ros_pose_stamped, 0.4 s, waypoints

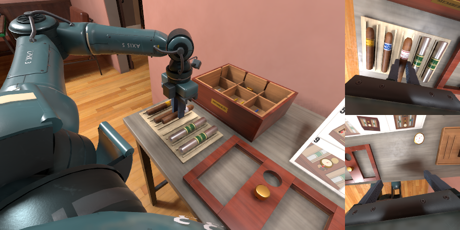R 299 -280 233, 1 0 -100, 0 -100 0, 110. L 379 325 62, 1 0 -100, -14 -99 0, 19. Base. Head 45 42. Camera 88 59 402, 53 53 -67, 71 -71 0
right_pose: {position: {x: 0.2993, y: -0.2803, z: 0.2331}, orientation: {x: -1.000, y: 0.001, z: -0.007, w: 0.001}}
right_gripper: {position: 0.1100}
left_pose: {position: {x: 0.3794, y: 0.3246, z: 0.0623}, orientation: {x: 0.998, y: -0.071, z: 0.003, w: 0.001}}
left_gripper: {position: 0.0185}
base: {forward: 0.0000, left: 0.0000, turn_left: 0.000}
head: {pan: 0.786, tilt: 0.733}

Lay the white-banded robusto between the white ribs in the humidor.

right_pose: {position: {x: 0.2993, y: -0.2804, z: 0.2331}, orientation: {x: -1.000, y: 0.001, z: -0.007, w: 0.001}}
left_pose: {position: {x: 0.4278, y: 0.3301, z: 0.1290}, orientation: {x: 0.998, y: -0.071, z: 0.003, w: 0.002}}
left_gripper: {position: 0.0164}
base: {forward: -0.0001, left: -0.0001, turn_left: 0.000}
